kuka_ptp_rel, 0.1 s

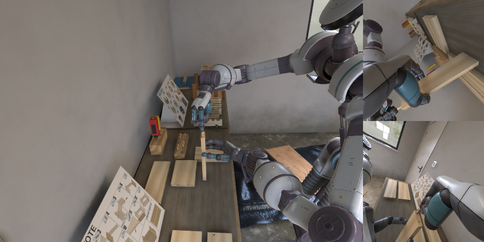R joints 74 40 -61 116 74 -51 7, 604 66 1143, 5 34 -94, 44 83 33, 0, tips 30 54 100, 26 60 154, 8 55 93. L joints 55 54 -86 126 -56 -40 14, 590 55 1005, 100 0 2, 0 100 4, 48, tips 20 -22 153, 28 -91 155, 5 -91 154. Torso joints 545. Base. Camera 535 980 1704, 15 -86 -49, -99 -12 -9

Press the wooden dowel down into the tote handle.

R: PTP_REL {A1 -0.07, A2 0.01, A3 -0.02, A4 -0.01, A5 -0.04, A6 0.06, A7 -0.04}
L: GRIP(33.7)
